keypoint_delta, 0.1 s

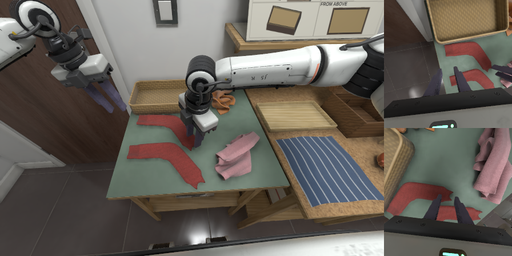R 6 420 303, -5 99 8, 53 10 -84, 41. L -258 333 371, 18 98 9, 98 -18 0, 37. Base. Head -5 50. Camera 1274, 0 77 64, 100 0 0

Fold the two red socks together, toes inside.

R500499500 L513493507487505502486498505 B500500500
